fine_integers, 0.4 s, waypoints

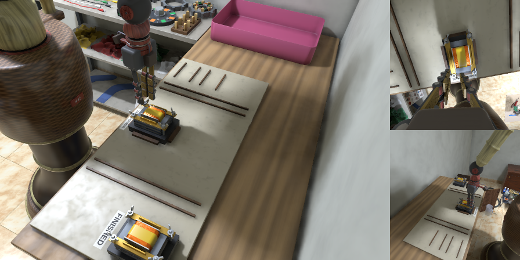R 463 35 113, 0 0 -100, -16 -99 0, 26. Base. Camera 875 -547 692, -26 64 -72, 91 41 4
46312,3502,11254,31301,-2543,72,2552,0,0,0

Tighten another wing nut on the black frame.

46337,1796,11118,29815,9917,36,2420,0,-1,2
